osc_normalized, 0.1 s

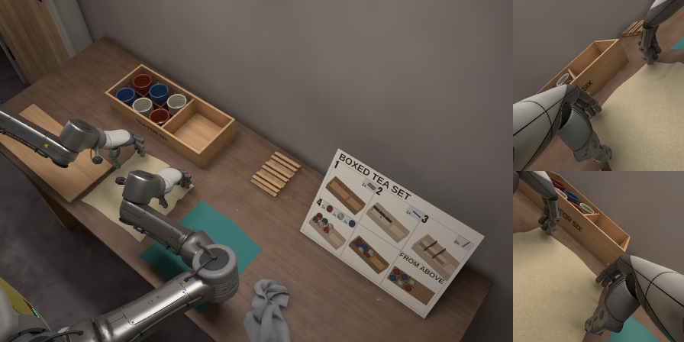R 623 42 38, 1 0 -100, 98 19 1, 71, tips 11 7 134, 25 95 136, 7 95 136, -11 95 132. L 624 246 38, 0 0 -100, -99 16 0, 68, tips 12 -9 134, 25 -94 136, 7 -93 135, -12 -94 131. Base. Camera 220 -686 1300, 42 38 -83, 65 -76 -2

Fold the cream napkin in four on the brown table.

[-0.012, -0.001, 0.020, 0.000, 0.000, 0.000, -0.74, -0.004, -0.022, 0.000, 0.000, 0.016, 0.000, 0.000, 0.022, 0.000, 0.000, 0.016, 0.000, -0.011, 0.000, 0.019, 0.000, 0.000, 0.000, -0.69, -0.003, 0.020, 0.000, 0.000, -0.017, 0.000, 0.000, -0.022, 0.000, 0.000, -0.024, 0.000, 0.000, 0.000, 0.000]
